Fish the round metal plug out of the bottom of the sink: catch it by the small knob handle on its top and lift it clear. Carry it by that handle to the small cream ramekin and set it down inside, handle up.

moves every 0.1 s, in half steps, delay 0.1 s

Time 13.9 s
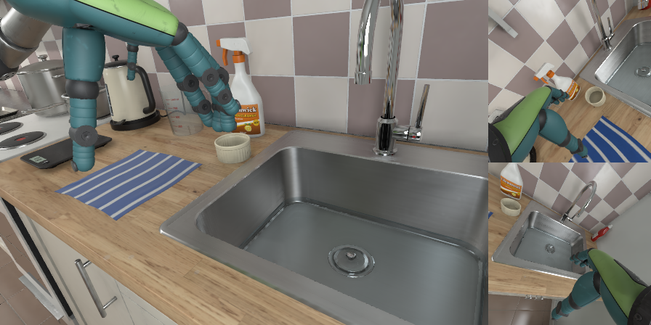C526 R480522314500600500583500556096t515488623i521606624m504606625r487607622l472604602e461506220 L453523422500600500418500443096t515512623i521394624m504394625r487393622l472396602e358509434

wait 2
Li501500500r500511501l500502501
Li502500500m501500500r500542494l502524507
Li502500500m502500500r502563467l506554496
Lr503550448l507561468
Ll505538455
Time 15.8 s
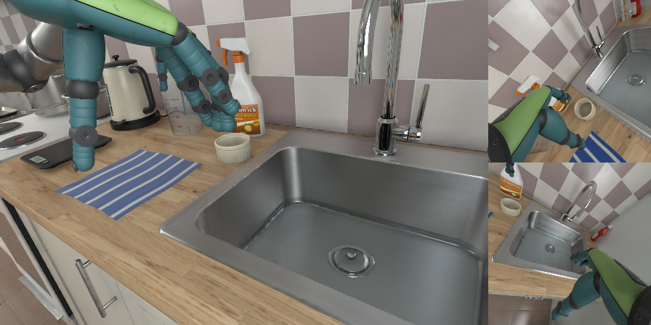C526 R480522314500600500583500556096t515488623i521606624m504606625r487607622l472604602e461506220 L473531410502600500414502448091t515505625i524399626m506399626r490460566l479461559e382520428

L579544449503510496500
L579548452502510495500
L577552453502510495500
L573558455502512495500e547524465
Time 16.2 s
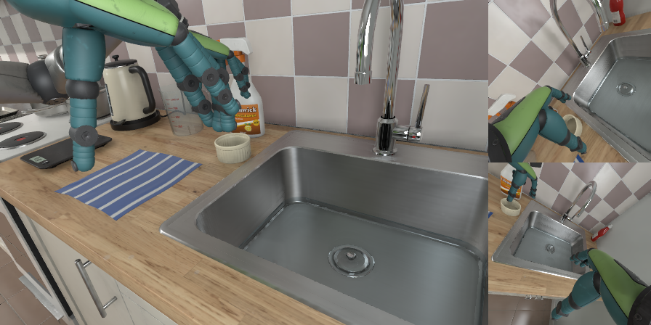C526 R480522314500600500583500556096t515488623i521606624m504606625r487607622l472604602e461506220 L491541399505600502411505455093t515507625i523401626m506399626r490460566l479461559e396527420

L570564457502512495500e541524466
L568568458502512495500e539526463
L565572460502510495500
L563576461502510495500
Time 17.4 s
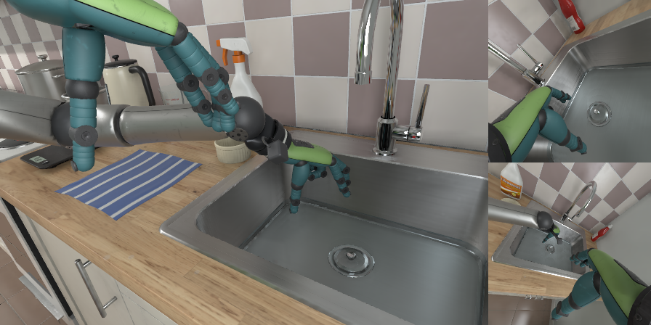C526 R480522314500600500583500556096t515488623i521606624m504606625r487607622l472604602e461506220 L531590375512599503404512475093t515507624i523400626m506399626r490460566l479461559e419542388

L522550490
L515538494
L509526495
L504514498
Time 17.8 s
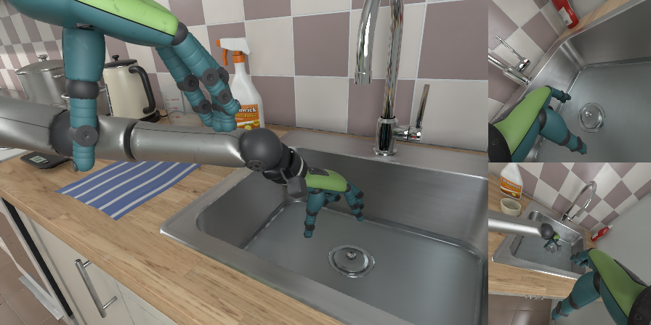C526 R480522314500600500583500556096t515488623i521606624m504606625r487607622l472604602e461506220 L535600373512599503404513475093t515507624i523400626m506399626r490460566l479461559e422543381

hold
hold
L500502500i500497499
L502510499t500496500i500500499m500504500
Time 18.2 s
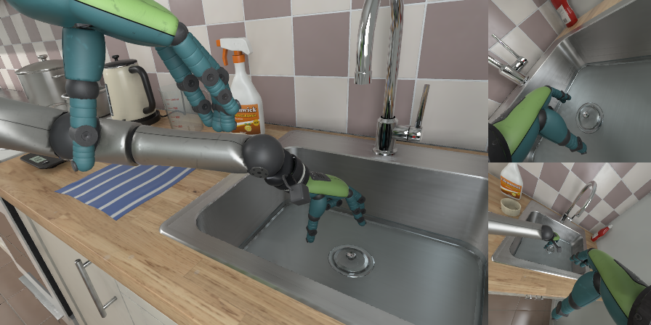C526 R480522314500600500583500556096t515488623i521606624m504606625r487607622l472604602e461506220 L535601372513599503404513475093t515507624i523400626m506399626r490460566l479461559e423544381

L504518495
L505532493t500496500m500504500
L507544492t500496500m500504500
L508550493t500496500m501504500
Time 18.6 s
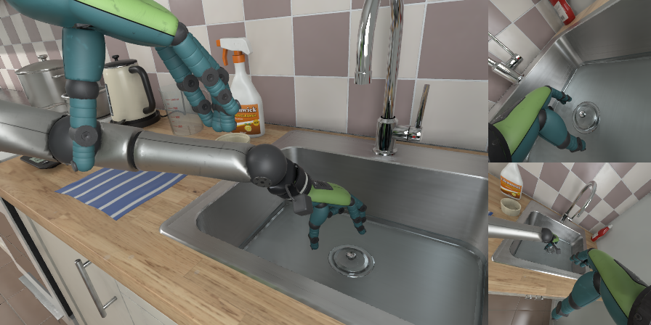C526 R480522314500600500583500556096t515488623i521606624m504606625r487607622l472604602e461506220 L536608371512599503404513475083t515502625i523404627m506403626r490460566l479461559e424545375

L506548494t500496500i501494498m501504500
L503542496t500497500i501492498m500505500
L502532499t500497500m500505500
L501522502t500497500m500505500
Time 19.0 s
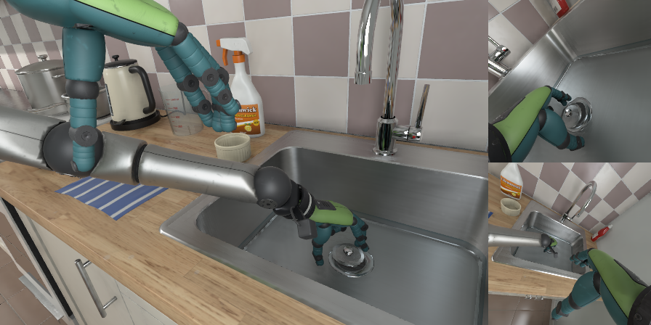C526 R480522314500600500583500556096t515488623i521606624m504606625r487607622l472604602e461506220 L537617370512599503404513475079t515498625i524399626m506409626r490460566l479461559e427544367

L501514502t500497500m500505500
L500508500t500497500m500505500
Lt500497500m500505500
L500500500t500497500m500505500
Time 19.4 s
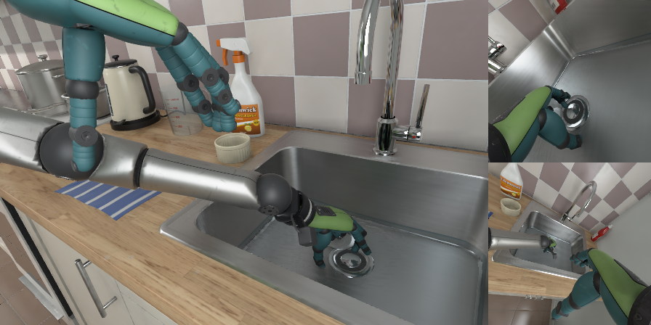C526 R480522314500600500583500556096t515488623i521606624m504606625r487607622l472604602e461506220 L537619370512599503404513475073t515494625i524397625m506416626r490460566l479461559e428544364

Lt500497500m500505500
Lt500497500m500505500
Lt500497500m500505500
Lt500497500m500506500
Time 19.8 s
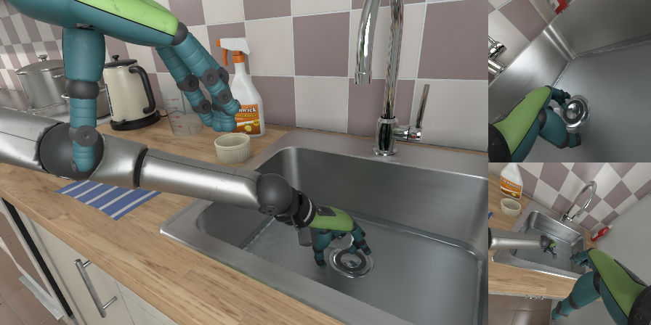C526 R480522314500600500583500556096t515488623i521606624m504606625r487607622l472604602e461506220 L537619370512599503404513475066t515491625i524397625m506422626r490460566l479461559e429544364

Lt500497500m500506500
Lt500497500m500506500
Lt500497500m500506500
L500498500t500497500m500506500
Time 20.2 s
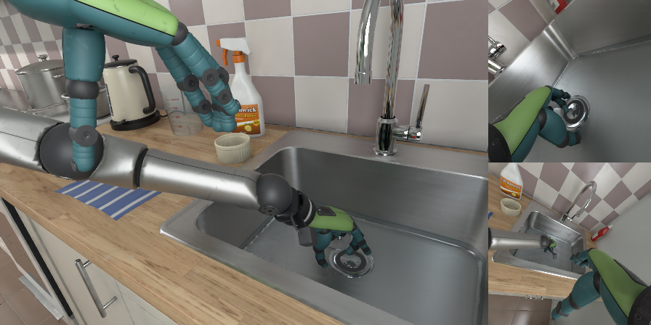C526 R480522314500600500583500556096t515488623i521606624m504606625r487607622l472604602e461506220 L537619370512599503404513475059t515487625i524397625m506430626r490460566l479461559e429544364

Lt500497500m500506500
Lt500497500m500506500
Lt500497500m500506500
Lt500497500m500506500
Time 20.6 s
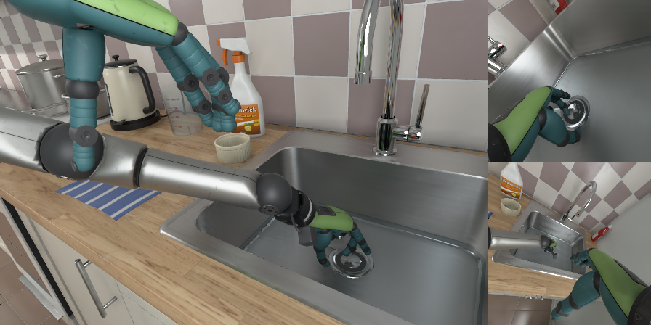C526 R480522314500600500583500556096t515488623i521606624m504606625r487607622l472604602e461506220 L537619370512599503404513475052t515484625i524397625m506437626r490460566l479461559e428544364

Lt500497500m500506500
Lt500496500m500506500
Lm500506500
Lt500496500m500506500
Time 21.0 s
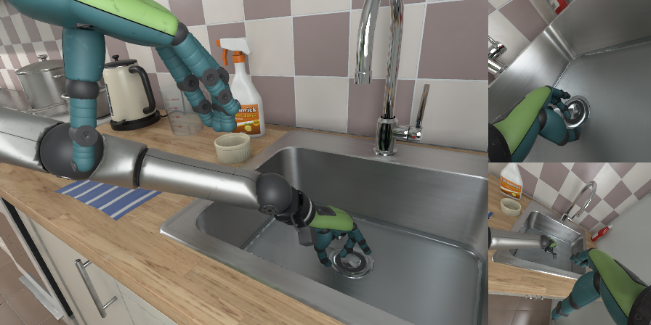C526 R480522314500600500583500556096t515488623i521606624m504606625r487607622l472604602e461506220 L537619370512599503404513475044t515480625i524397625m506445626r490460566l479461559e428544364

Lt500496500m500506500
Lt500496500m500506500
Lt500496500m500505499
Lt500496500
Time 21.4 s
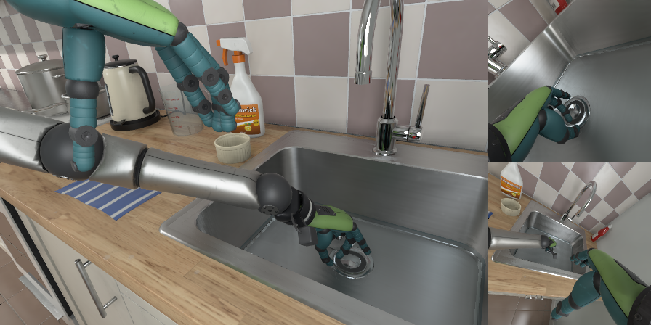C526 R480522314500600500583500556096t515488623i521606624m504606625r487607622l472604602e461506220 L537619370512599503404513475036t515475625i524397625m506452626r490460566l479461559e428544364

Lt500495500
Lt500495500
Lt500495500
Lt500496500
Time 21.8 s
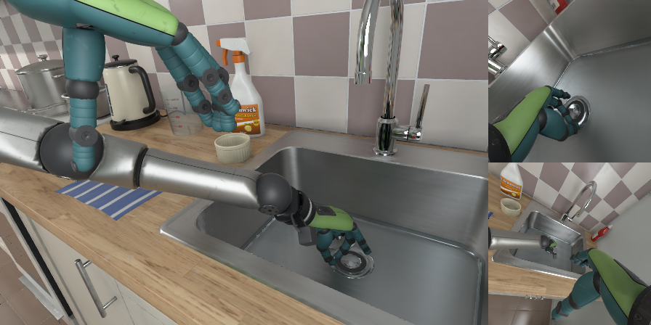C526 R480522314500600500583500556096t515488623i521606624m504606625r487607622l472604602e461506220 L537619370512599503404513475030t515469625i524397625m506453625r490460566l479461559e428544364

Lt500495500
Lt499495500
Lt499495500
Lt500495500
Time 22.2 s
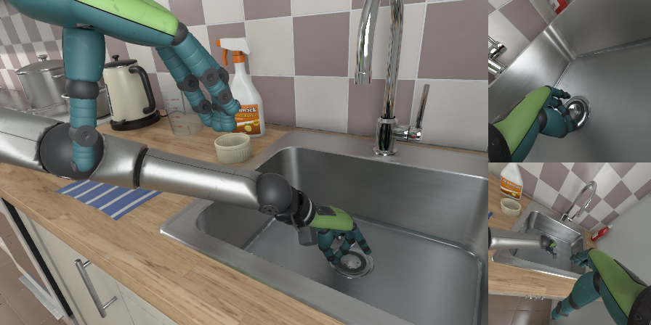C526 R480522314500600500583500556096t515488623i521606624m504606625r487607622l472604602e461506220 L537619370512599503404513475024t515464625i524397625m506453625r490460566l479461559e428544364

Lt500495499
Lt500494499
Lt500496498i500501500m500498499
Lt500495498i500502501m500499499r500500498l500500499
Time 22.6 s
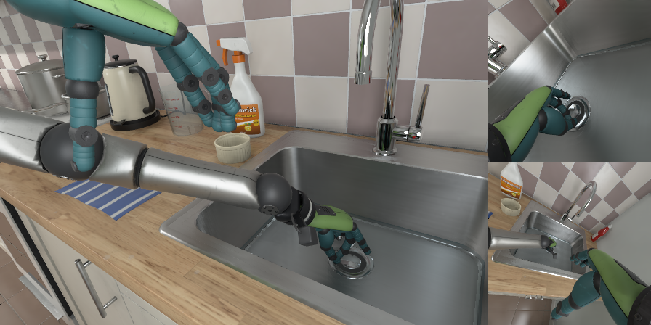C526 R480522314500600500583500556096t515488623i521606624m504606625r487607622l472604602e461506220 L537619370512599503404513475021t515460625i524397625m507451626r490460566l479461559e428544364

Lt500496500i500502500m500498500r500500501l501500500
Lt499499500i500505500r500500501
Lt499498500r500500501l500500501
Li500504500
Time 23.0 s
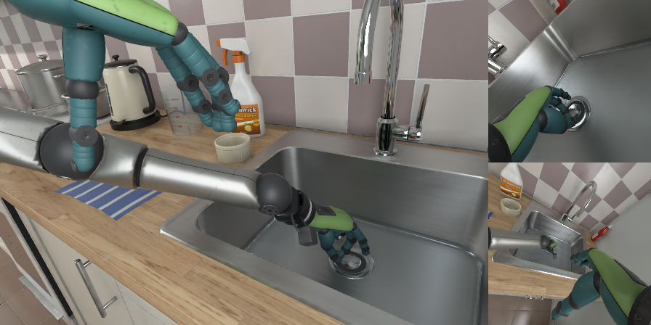C526 R480522314500600500583500556096t515488623i521606624m504606625r487607622l472604602e461506220 L537619370512599503404513475018t515459625i524403626m507449626r490460566l479461559e428544364

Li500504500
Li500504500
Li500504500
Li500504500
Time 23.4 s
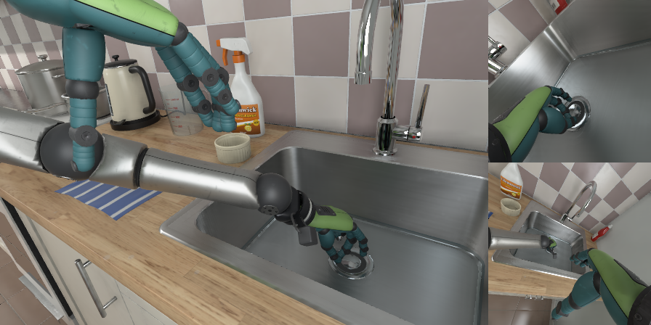C526 R480522314500600500583500556096t515488623i521606624m504606625r487607622l472604602e461506220 L537619370512599503404513475016t515459625i524407626m507449626r490460566l478461560e428544364

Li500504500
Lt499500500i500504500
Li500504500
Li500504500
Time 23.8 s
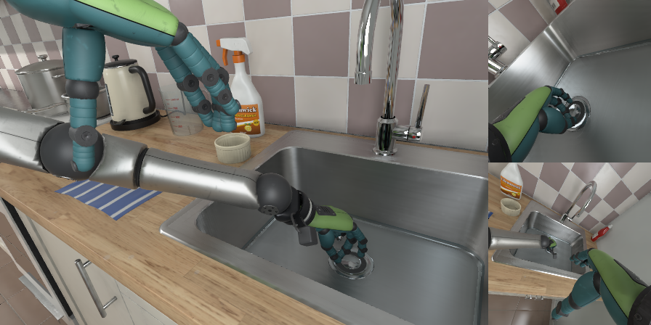C526 R480522314500600500583500556096t515488623i521606624m504606625r487607622l472604602e461506220 L537619370512599503404513475013t515459625i524413626m507449626r490460566l478461560e428544364

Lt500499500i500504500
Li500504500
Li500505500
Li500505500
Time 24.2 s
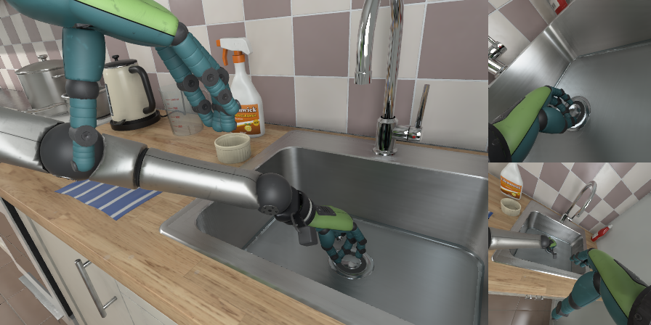C526 R480522314500600500583500556096t515488623i521606624m504606625r487607622l472604602e461506220 L537619370512599503404513475011t515459625i524418626m507449626r490460566l478461560e428544364

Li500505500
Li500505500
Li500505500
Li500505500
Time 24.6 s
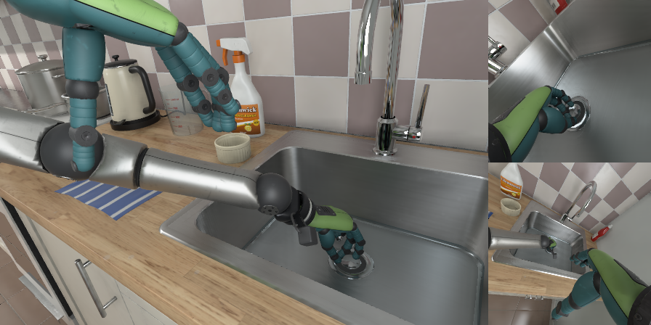C526 R480522314500600500583500556096t515488623i521606624m504606625r487607622l472604602e461506220 L537619370512599503404513475008t515459625i524424626m507449626r490460566l478461560e428544364

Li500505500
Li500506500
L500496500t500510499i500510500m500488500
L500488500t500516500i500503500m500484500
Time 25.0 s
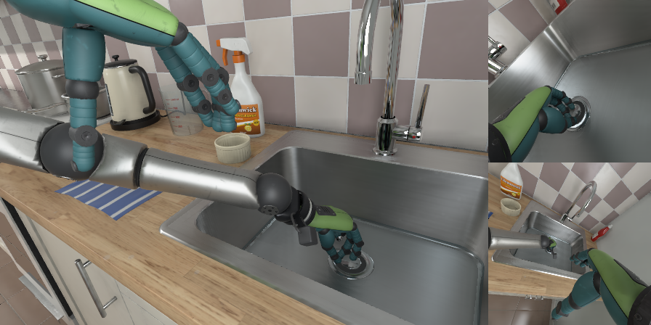C526 R480522314500600500583500556096t515488623i521606624m504606625r487607622l472604602e461506220 L537619370512599503404513475006t515460625i524432626m507446626r490460566l478461560e428544365

L499482503t500520500i500494500m499482500
L499480503t500519500i500486500m500481500
L497480504t500518500i500483500m500481500
L497480506t500518500i500483500m500481500
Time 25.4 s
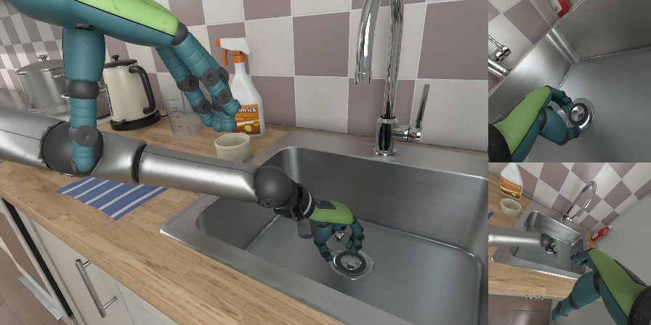C526 R480522314500600500583500556096t515488623i521606624m504606625r487607622l472604602e461506220 L537614371513599503404513475048t515484625i524421626m506421626r490460566l478461560e426545370

L496480509t500518499i500483499m500482499
L496482509500498500500t500518499i500483499m500483499
L495484512t500517498i500487499m500484499
L496484514500498500500m500490500
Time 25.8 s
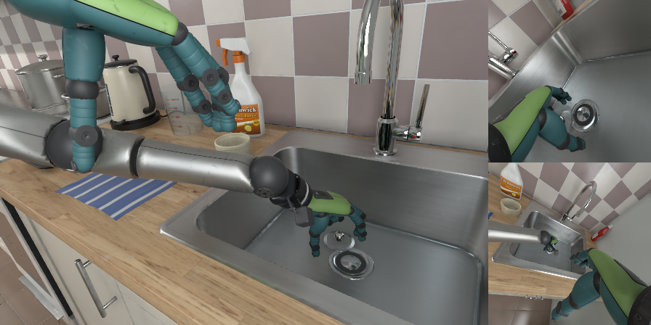C526 R480522314500600500583500556096t515488623i521606624m504606625r487607622l472604602e461506220 L536610373513599504404513474094t515508624i524399625m507399625r490460566l478461560e424545375

L495484516i500496500
L494486515500498500500t500501500i500497500e494494522
L494488515500496500500
L495488516
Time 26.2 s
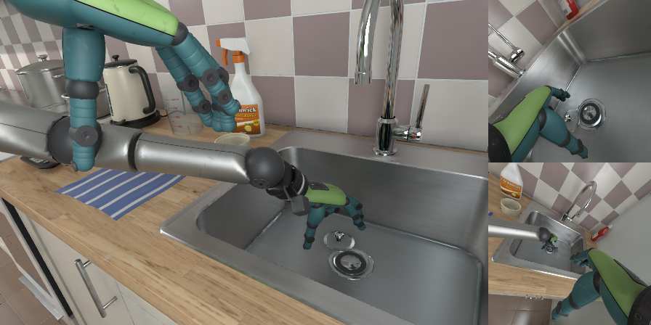C526 R480522314500600500583500556096t515488623i521606624m504606625r487607622l472604602e461506220 L535607377513599504405513472096t515513623i524395625m507394625r490460566l478461560e423545379

L494490517500498500500
L494492522500498500500
L494492519500498500500
L494494519500496500500
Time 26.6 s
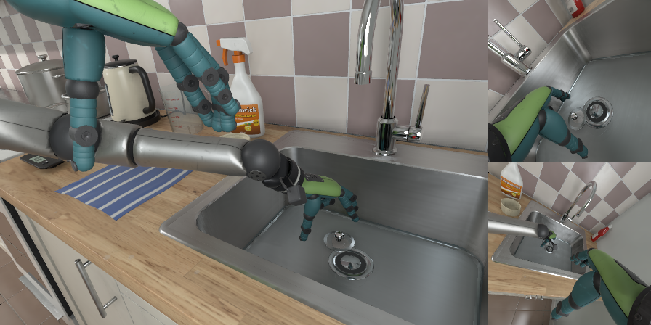C526 R480522314500600500583500556096t515488623i521606624m504606625r487607622l472604602e461506220 L534605381513599504405514471096t515512623i524396625m507394625r490460566l478461560e421545383

L493494520
L493494520
L494496519500498500500
L494498519
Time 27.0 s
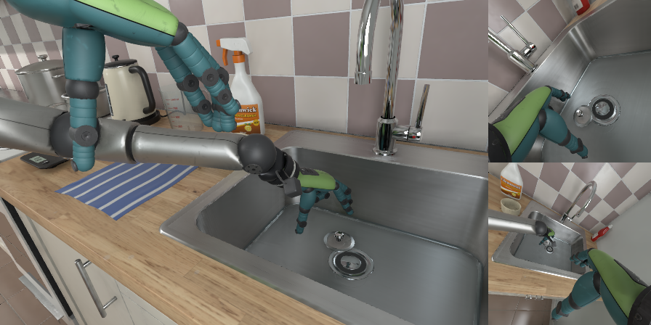C526 R480522314500600500583500556096t515488623i521606624m504606625r487607622l472604602e461506220 L532604385513599505406514469096t515512623i524396625m507394625r490460566l478461560e419545386

L495500512
hold
hold
L504506500t500495501i500502500m500503500
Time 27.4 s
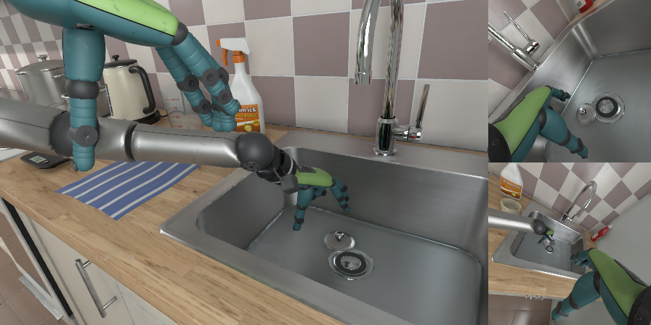C526 R480522314500600500583500556096t515488623i521606624m504606625r487607622l472604602e461506220 L532604387513599505406514468096t515512623i524396625m507394625r490460566l478461560e419545387

L508516498t500493501i500505500m500505500
L511528496498500501500t500493501i500503500m500505500
L511538496t500495501i500499499m500505500
L510542497m500505500
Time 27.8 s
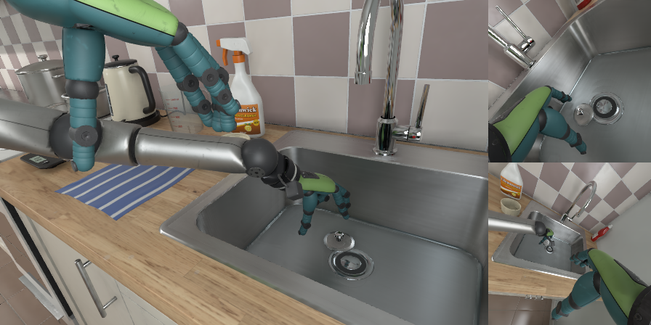C526 R480522314500600500583500556096t515488623i521606624m504606625r487607622l472604602e461506220 L534610386512599504406513468088t515505624i523405627m506400625r490460566l478461560e422545381

L508542498m500505500
L504536500i501492498m500505500
L502528499m500505500
L500520500t500499499m500505500
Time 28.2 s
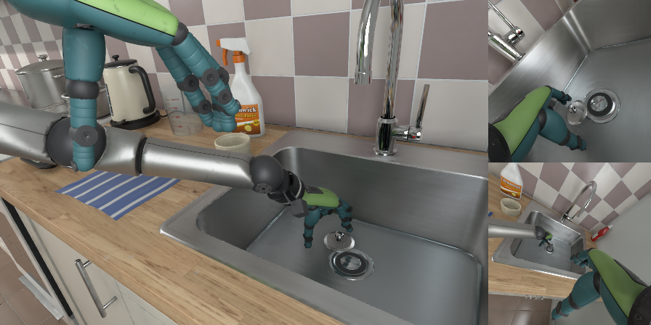C526 R480522314500600500583500556096t515488623i521606624m504606625r487607622l472604602e461506220 L535618386512599504406512468086t515503625i524399626m506406625r490460566l478461560e426544372

L500514500t500497499i500497499m500505500
Lt500496500m500505500
Lt500495500m500505500
Lt500495500m500505500
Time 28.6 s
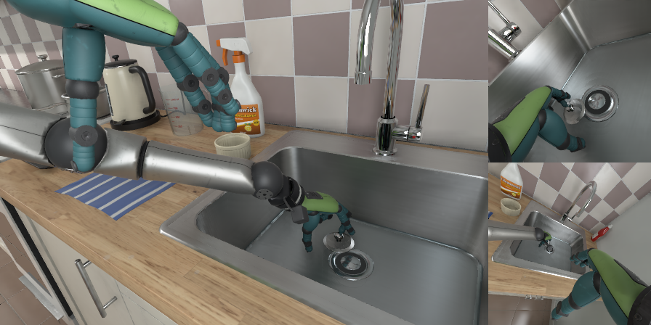C526 R480522314500600500583500556096t515488623i521606624m504606625r487607622l472604602e461506220 L535620385512599504406513468080t516499624i524397625m506412625r490460566l478461560e427543370

Lt499495500m500505500
Lt499495500m500505500
Lt500495500m500505500
L500498500t500496500m500505500
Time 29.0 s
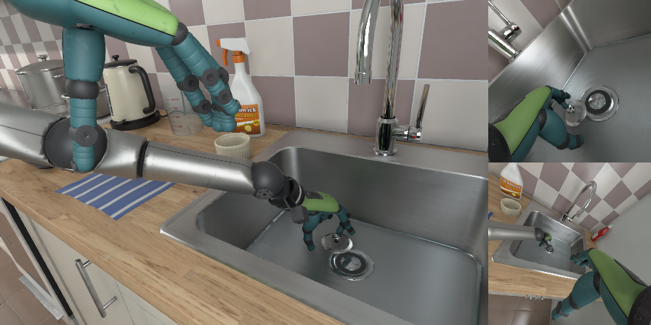C526 R480522314500600500583500556096t515488623i521606624m504606625r487607622l472604602e461506220 L535620386512599504406513468071t515493624i524397625m506418625r490460566l478461560e427543370

Lt500496500m500505500
Lt500496500m500505500
Lt500496500m500505500
Lt500496500m500505500
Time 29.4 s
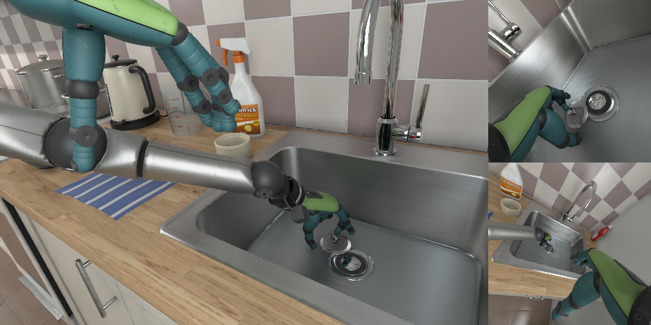C526 R480522314500600500583500556096t515488623i521606624m504606625r487607622l472604602e461506220 L535619386512599504406513468063t515488624i524397625m506424625r490460566l478461560e427543370

Lt500497500m500505500
Lt500497500m500505500
Lt500497500m500505500
Lt500497500m500505500
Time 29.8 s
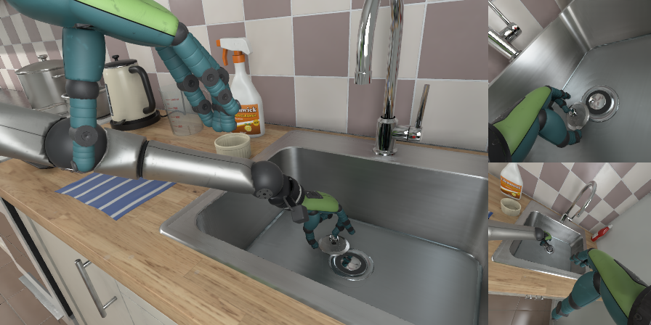C526 R480522314500600500583500556096t515488623i521606624m504606625r487607622l472604602e461506220 L535619386512599504406513468056t515485624i524397625m506430626r490460566l478461560e427543370

L500498500t500497500m500506500
Lt500497500m500506500
Lt500497500m500506500
Lt500497500m500506500
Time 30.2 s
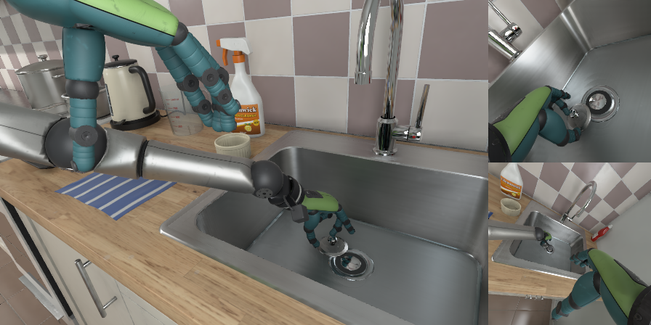C526 R480522314500600500583500556096t515488623i521606624m504606625r487607622l472604602e461506220 L535619386512599504406513468049t515481624i524397625m506436626r490460566l478461560e427544371

Lt500497500m500506500
Lt500497500m500506500
Lt500497500m500506500
Lt500497500m500506499
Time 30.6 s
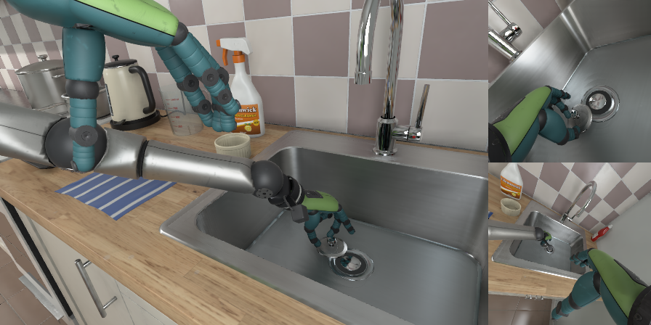C526 R480522314500600500583500556096t515488623i521606624m504606625r487607622l472604602e461506220 L535619386512599504406513468042t515478625i524397625m506444626r490460566l478461560e427544371

Lt500497500m500506499
Lt500496500
hold
Lt500496500
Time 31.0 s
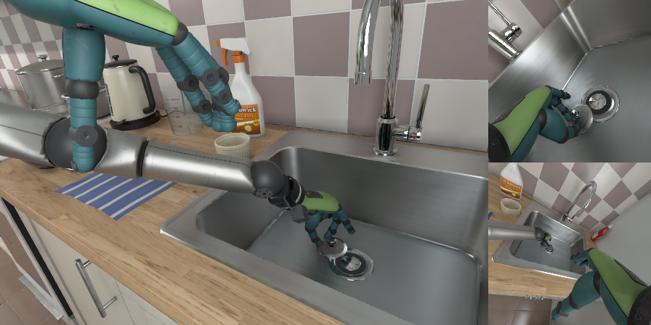C526 R480522314500600500583500556096t515488623i521606624m504606625r487607622l472604602e461506220 L535619386512599504406513468036t515474625i524397625m506449625r490460566l478461560e427544371

Lt500496500
Lt500496500
Lt500496500
Lt500497500
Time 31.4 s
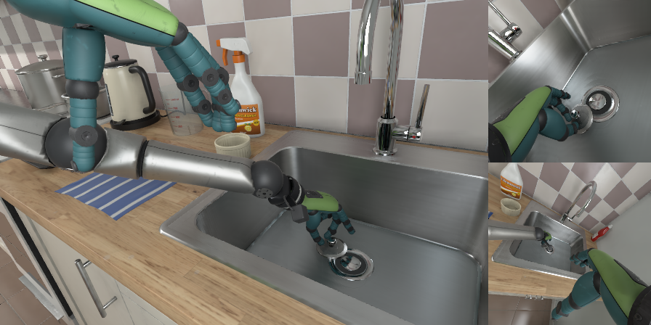C526 R480522314500600500583500556096t515488623i521606624m504606625r487607622l472604602e461506220 L535619386512599504406513468031t515469625i524397625m506449625r490460566l478461560e427544371

Lt500496500
Lt500496500
Lt500496500
Lt499496500
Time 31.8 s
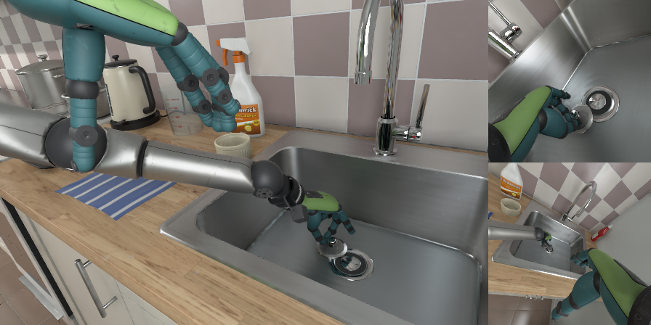C526 R480522314500600500583500556096t515488623i521606624m504606625r487607622l472604602e461506220 L535619386512599504406513468026t516465625i524397625m506449625r490460566l478461560e427544371

Lt499496500
Lt500496500
Lt500496500
Lt500495499
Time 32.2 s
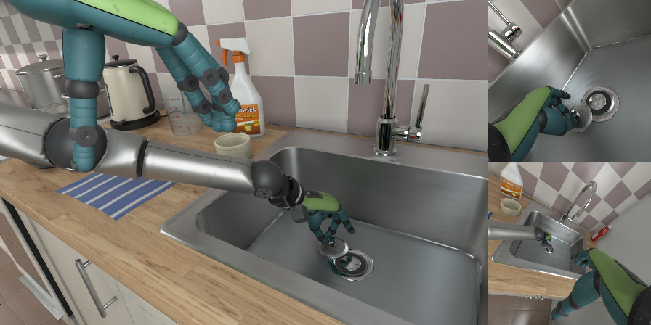C526 R480522314500600500583500556096t515488623i521606624m504606625r487607622l472604602e461506220 L535619386512599504406513468023t515461625i524397625m506450625r490460566l478461560e427544371

Lt501495498i500503501m500503499r500500499l501500499
Lt501492497i500505501m500504498r500500497l501500497
Lt500499500i500499500m500501500r500500499l501500500
Lt499499500i500501499r500500501l500500501
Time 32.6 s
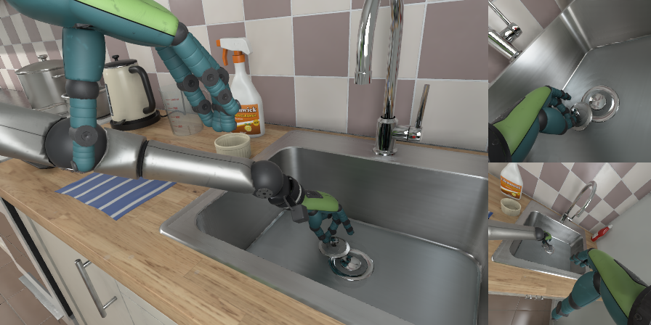C526 R480522314500600500583500556096t515488623i521606624m504606625r487607622l472604602e461506220 L535619386512599504406513468018t516458624i524401626m506450625r490460564l479461558e427544371

Li500502499
Li500504500
Lt500498500i500504500
Li500505500
